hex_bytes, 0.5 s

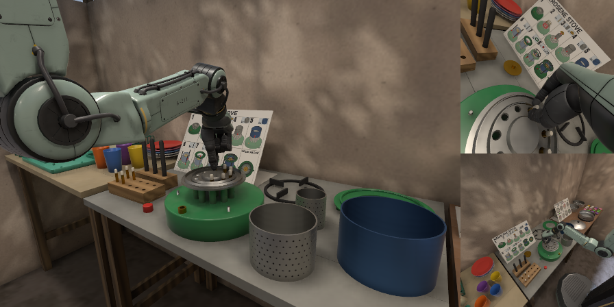R -53 214 735, 0 100 0, 14 0 99, 0, tips 20 42 149, 22 69 150, 8 54 75, -14 52 67. Base. Camera 357, -1 25 97, 100 3 0

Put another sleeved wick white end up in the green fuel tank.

8908056E97FE7FF7E4DD27FC7698037EE8A38028007F58568007D5865800800800
